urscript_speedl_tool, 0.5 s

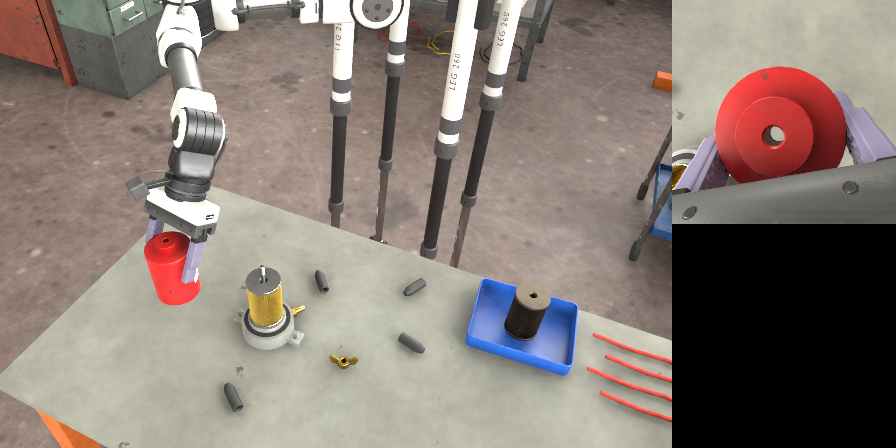R -258 686 633, -27 87 -40, -83 0 55, 73. Camera 808, 1 68 73, 100 -2 0

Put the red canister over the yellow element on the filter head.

speedl(in_tool([0.080, -0.066, -0.188, 0.05, -0.01, -0.10]), a=5)
rq_move(109)
